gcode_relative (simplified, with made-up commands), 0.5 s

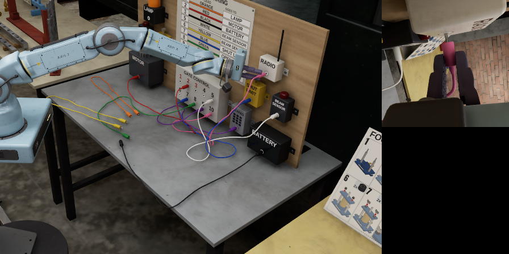R 935 31 325, 95 -31 -8, 6 -7 100, 12. Base. Camera 623 -1336 1004, 6 84 -55, 100 -4 5

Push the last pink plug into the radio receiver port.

G91 G1 X4.8 Y5.6 Z0.0 A0.0 B0.0 C0.0 S0.3
